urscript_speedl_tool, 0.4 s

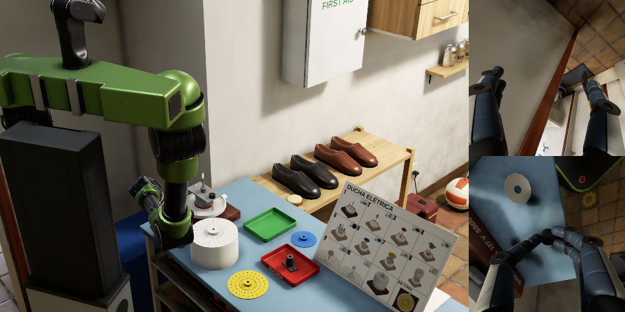R -277 1251 1636, 0 100 -1, -88 0 -48, 15, tips 0 -16 144, 12 16 147, -12 16 146. L -855 1017 1924, -21 88 43, -37 33 -87, 126, tips 0 75 145, 12 -74 147, -12 -74 147. Base. Camera 2129, -1 49 87, 100 2 0

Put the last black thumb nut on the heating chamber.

speedl(in_tool([0.000, 0.001, -0.006, 0.00, 0.00, 0.00]), a=5) # right
rq_move(254) # right
set_thumb([0.000, 0.003, 0.000]) # right
set_index([0.000, -0.005, -0.001]) # right
set_middle([0.000, -0.002, 0.000]) # right
speedl(in_tool([0.000, 0.000, 0.000, 0.00, 0.00, 0.00]), a=5) # left
rq_move(0) # left
set_thumb([0.000, 0.000, 0.000]) # left
set_index([0.000, 0.000, 0.000]) # left
set_middle([0.000, 0.000, 0.000]) # left
set_base([0.000, 0.000, 0.000])
